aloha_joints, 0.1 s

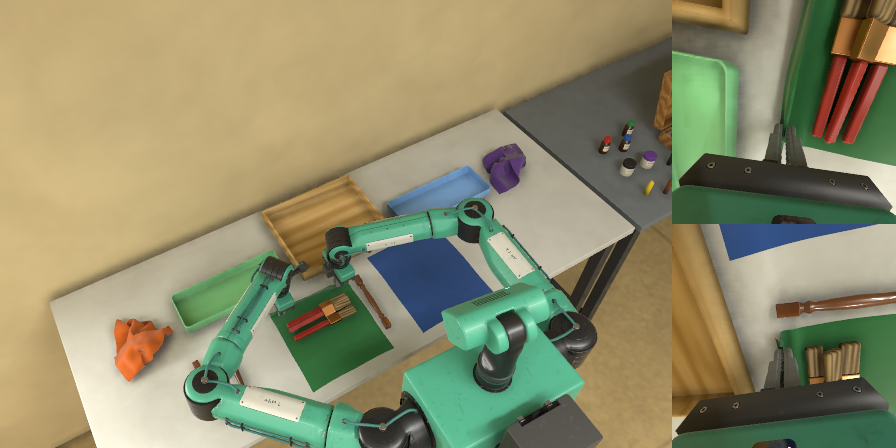R joints 92 6 -97 77 -92 82 -21, 627 73 29, 8 -1 -100, -100 -5 -8, 2. L joints 88 49 -93 99 84 -84 -37, 621 267 29, 8 1 -100, -100 -4 -8, 7. Torso joints 560. Base. Camera -326 536 1566, 58 -28 -77, -46 -89 -2
[1.544, 0.849, -1.615, 1.731, 1.471, -1.461, -0.637, 0.06, 1.601, 0.099, -1.697, 1.352, -1.597, 1.436, -0.362, 0.02, 0.560, 0.000, 0.000, 0.000]

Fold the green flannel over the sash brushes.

[1.552, 0.884, -1.611, 1.811, 1.414, -1.438, -0.587, 0.06, 1.627, 0.115, -1.710, 1.436, -1.654, 1.414, -0.287, 0.00, 0.560, 0.000, 0.000, 0.000]
